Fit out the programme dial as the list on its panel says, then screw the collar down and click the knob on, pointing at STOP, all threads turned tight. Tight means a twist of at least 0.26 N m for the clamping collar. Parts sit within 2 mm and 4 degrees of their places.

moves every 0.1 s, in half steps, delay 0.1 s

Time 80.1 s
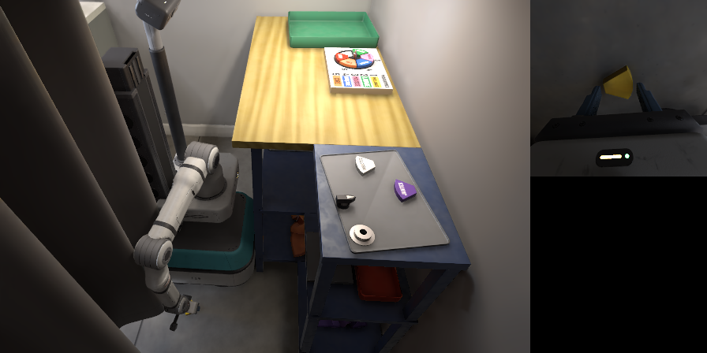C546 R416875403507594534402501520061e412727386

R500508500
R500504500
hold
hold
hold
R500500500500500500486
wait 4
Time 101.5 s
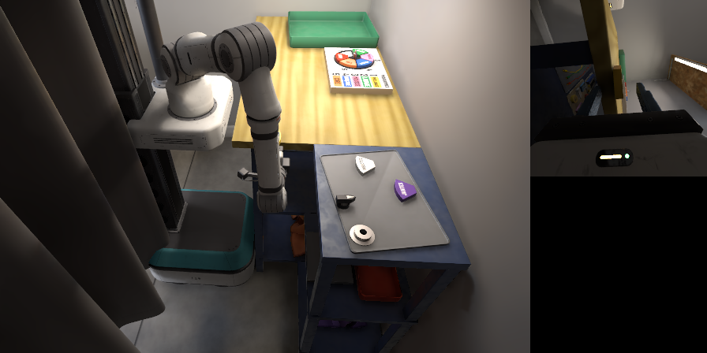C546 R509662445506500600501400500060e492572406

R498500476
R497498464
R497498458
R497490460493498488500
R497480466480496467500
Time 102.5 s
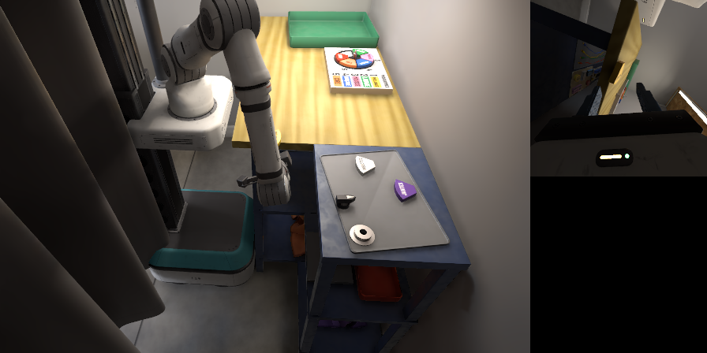C546 R508656433504528596454415527060e484558410

R500490494456478447500
R500494496454474451500
R500496502451470458500
R499498512447468464500
R498500522446464472500
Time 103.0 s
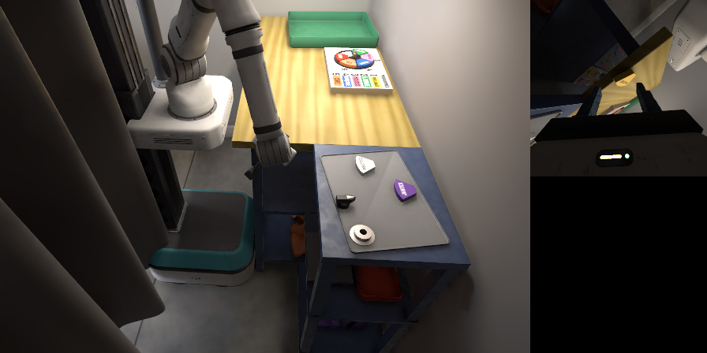C546 R508654432504564576417459538060e478539426

R495500535444462478500
R495500546443462482500
R496500552443464486500
R496500552447466488500
R499500544457472487500
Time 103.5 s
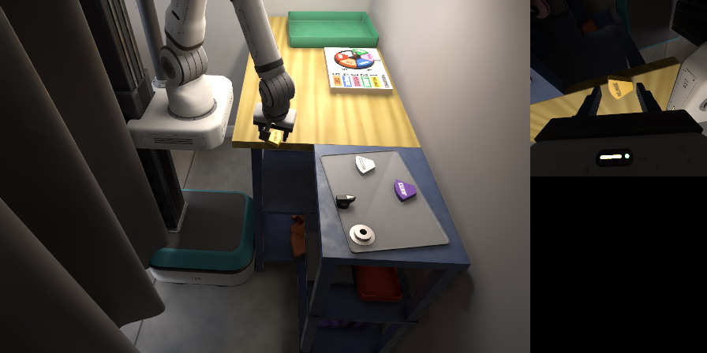C546 R507655443498594535402491519060e471522453

R499498534471480490500
R500500520483488493500
R501500508
hold
R500500500500500500500
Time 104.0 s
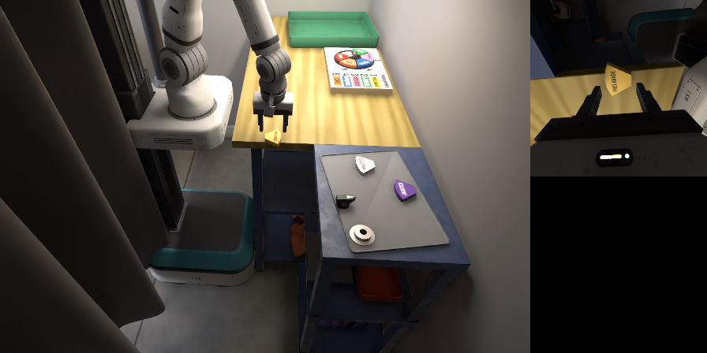C546 R507655450501599516400500506060e464517466

R500500500
hold
R500508500
R500524500
R500532500
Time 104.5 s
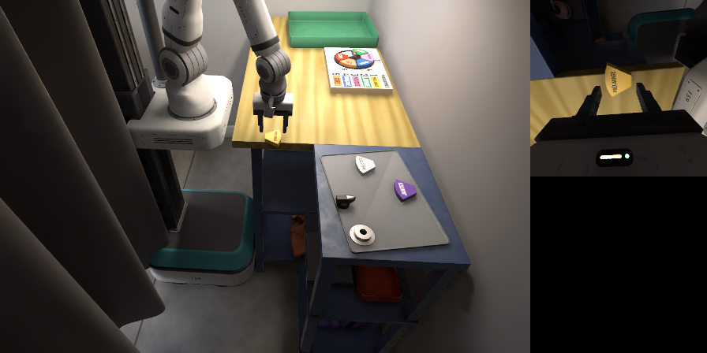C546 R506657450501599516400500506060e466518465

R502528498500502500500
R500520500
R500514500
R500508500
hold
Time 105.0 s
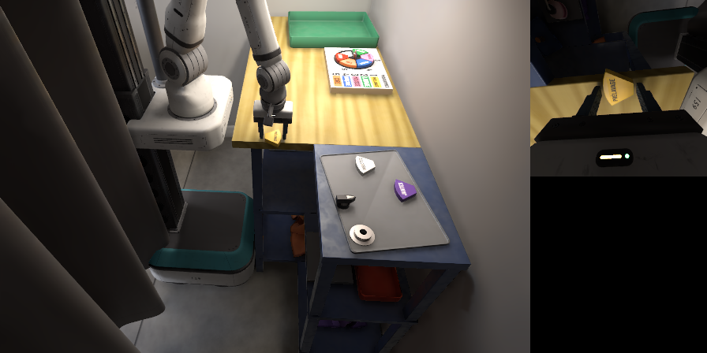C546 R507662450501599516400500507060e471520462

hold
R500500500500500500486
hold
hold
R500498500
R500496500
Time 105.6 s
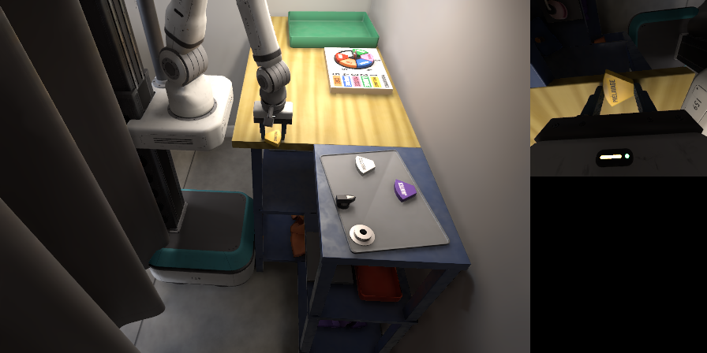C546 R507662450501599516400500507051e471520462

R500482500
R500466500
R498450500
R500438502500498500500
R509428515500492500500
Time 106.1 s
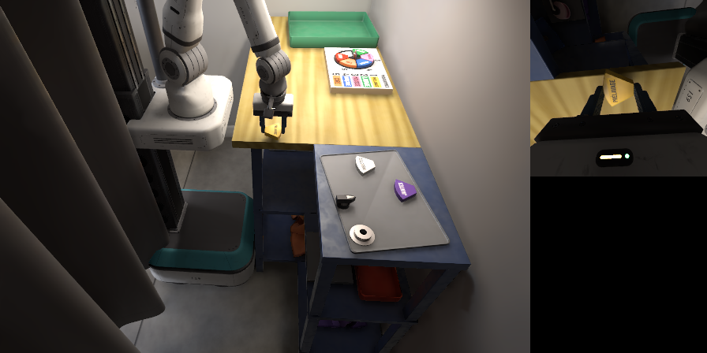C546 R507654450501599516400500507051e465518465

R521426537500484500500
R539446567500470500500
R553472594502458502500
R564492607502452502500
R567498611502450500500
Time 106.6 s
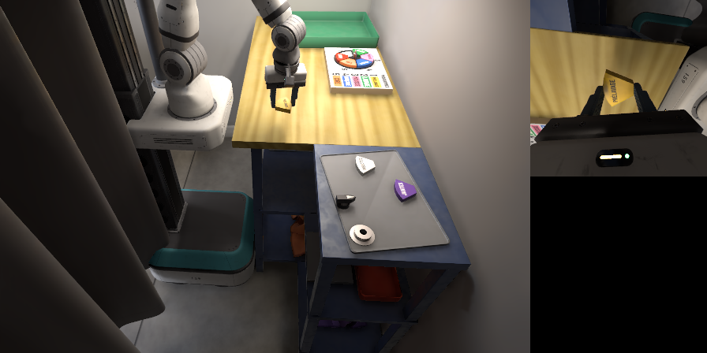C546 R516641465496599515402499482051e456515475

R565500613502450498500
R563502612502450500500
R565502611502450500500
R567502611502450500500
R567502611502450500500
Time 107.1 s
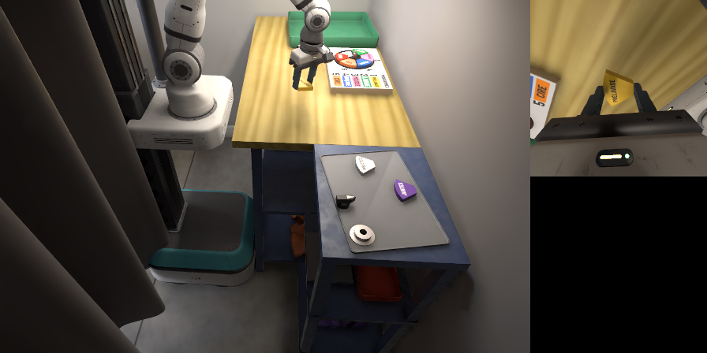C546 R533640494490599512420499440051e470518482

R565502611502450500500
R564502609502450500500
R566502609502450500500
R566502609502450500500
R567502611502450500500
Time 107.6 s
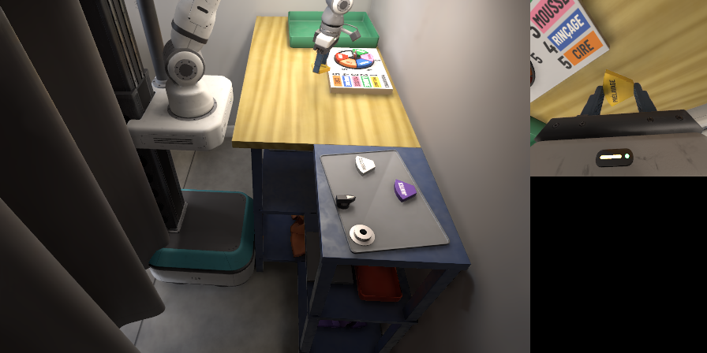C546 R550641523485599506454499411051e486526495

R566500609502452500500
R566500609502452498500
R566502607502450498500
R564502607500450500500
R566502607500450500500
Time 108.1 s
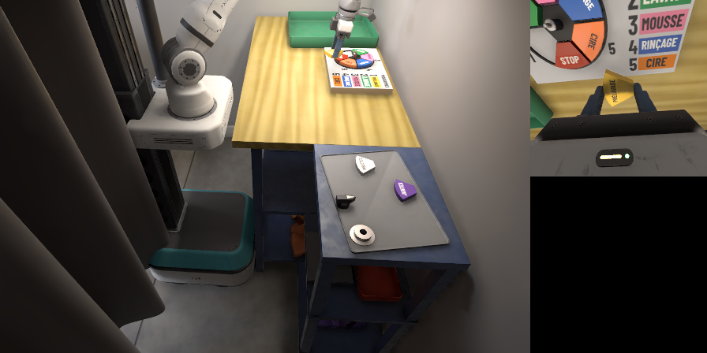C546 R568641552484599500498500400051e501540511

R566502607500452500500
R562504602502454498500
R557508592502458498500
R543510569502468498500
R528512546502480500500
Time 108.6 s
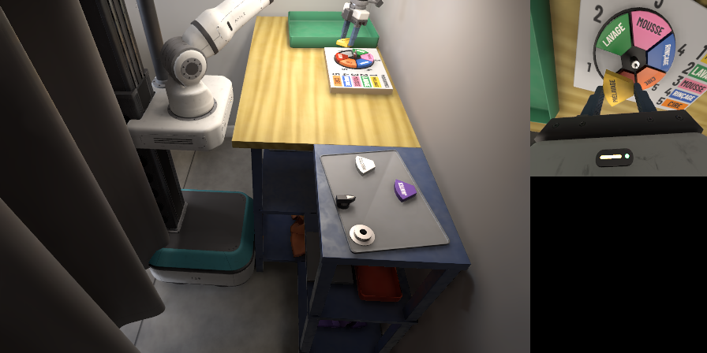C546 R584642578485599493539500408051e515568530

R514506521500490500500
hold
hold
hold
hold
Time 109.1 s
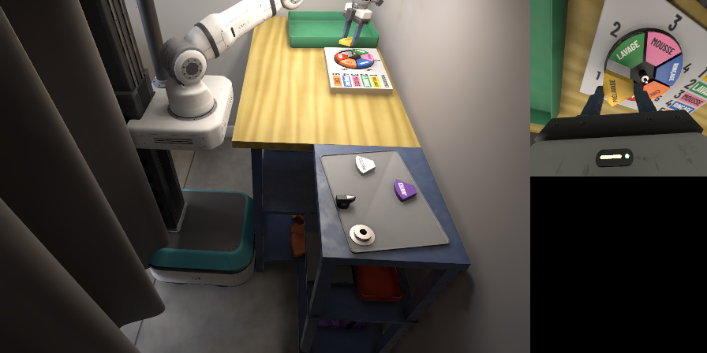C546 R587643582486599492545500411051e518581534

hold
hold
R500500500
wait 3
R500522498
R500546498502500500500
R500550500
R500536500
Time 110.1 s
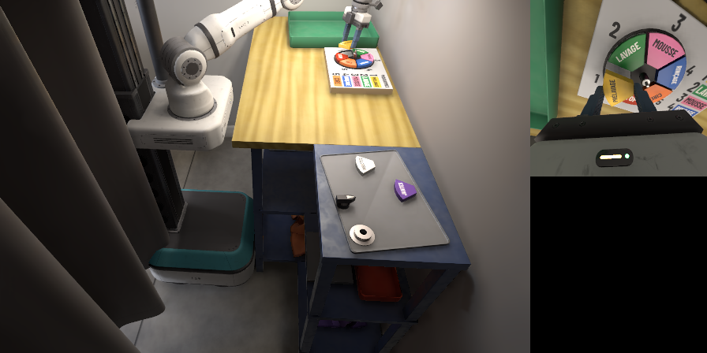C546 R587648582486599493545500411051e519581534

R500524500
R500518500
R500512500
R500508500
hold
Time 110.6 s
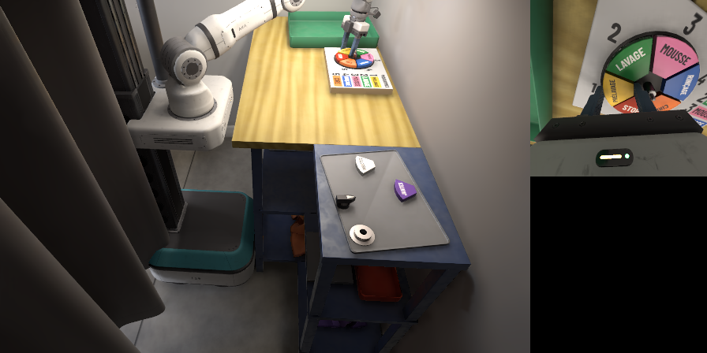C546 R587655582486599493545500411051e519583534

R500502500
hold
hold
R500502500500500500510
hold
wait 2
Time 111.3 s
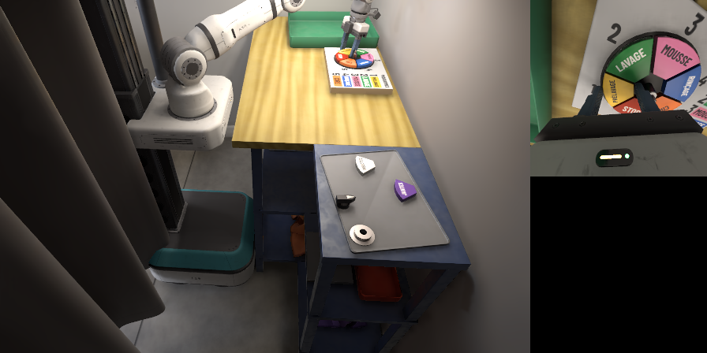C546 R587656582486599493545500411060e519583534

R500490500
R500474500
R500456500
R498440500
R497438484500498500500
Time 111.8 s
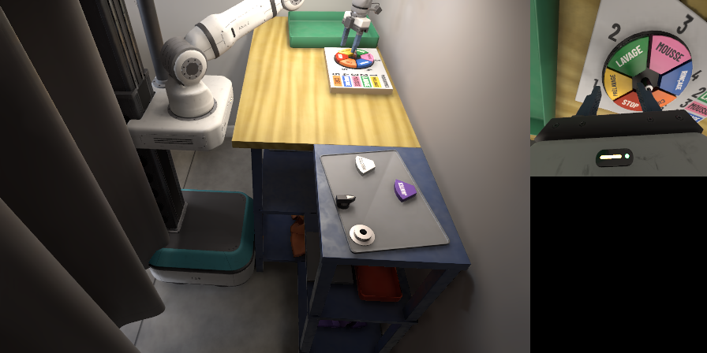C546 R587649582486599493545500411061e519581534

R495442456500492498500
R492458420500488498500
R488478391500484498500
R485494375502480498500
R484498371502480498500
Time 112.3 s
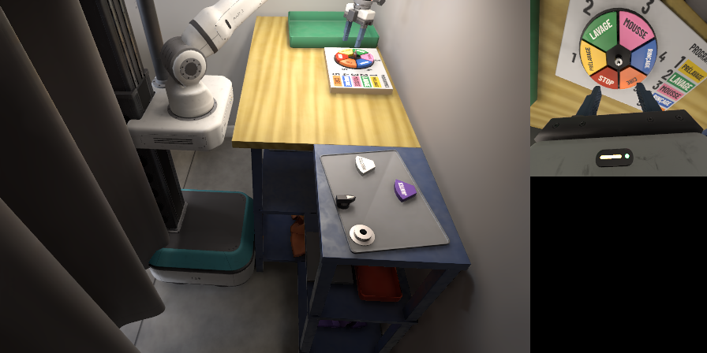C546 R585639563488599492554500416061e514562525

R484500371500480498500
R484500371500480498500
R484500371500480498500
R484498371500480498500
R484500371500478500500
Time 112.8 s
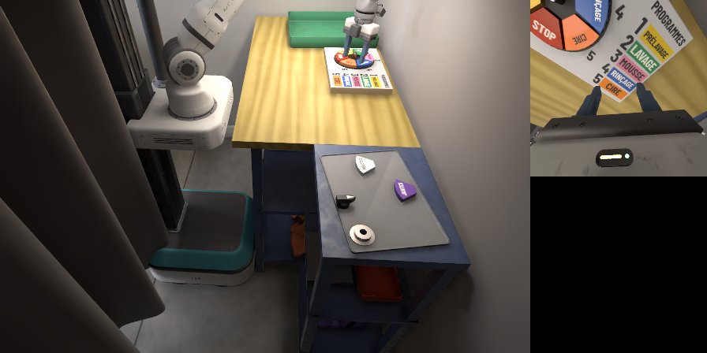C546 R580639529492599492568500427061e506543507

R486500371502480500500
R486500371502480498500
R484498373502480498500
R484498373500480498500
R484500371500480498500
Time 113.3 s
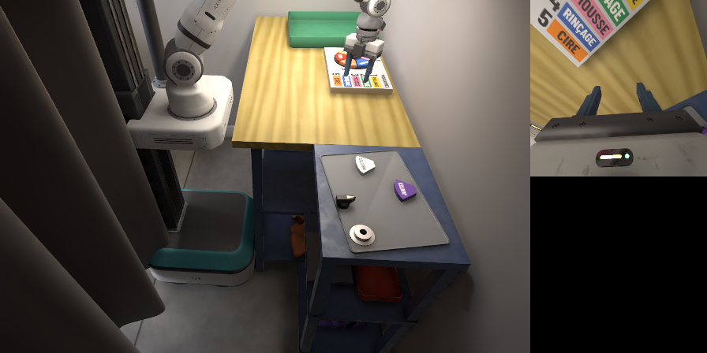C546 R576639495494600493581501441061e500534490

R484500371500480500500
R484500373502480500500
R484500373502480498500
R484500371500480498500
R484498371500478500500
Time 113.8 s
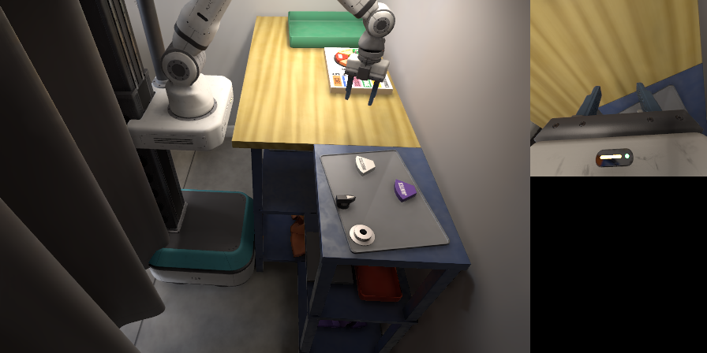C546 R572639461497600494590500457061e496530476

R484500373500478500500
R486500373502480498500
R484498371502480498500
R484498371502480500500
R484500373500480500500
